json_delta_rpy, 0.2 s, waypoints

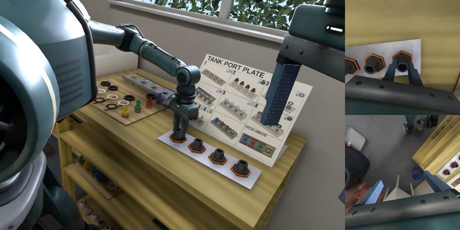R 383 -290 1226, 0 0 -100, 0 100 0, 110. L 430 242 901, 1 0 -100, -38 93 0, 30. Base. Camera 198 -449 1341, 24 85 -46, 97 -20 13

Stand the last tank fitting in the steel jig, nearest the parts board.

{"right": {"position": {"x": -0.2, "y": -0.2, "z": 0.0}}, "left": {"position": {"x": 0.0, "y": 0.0, "z": -4.0}, "rotation": {"roll": 0.1, "pitch": 0.1, "yaw": 0.6}, "grip": 0.21}, "base": {"forward": -0.1, "left": 0.0, "turn_left": 0.0}}
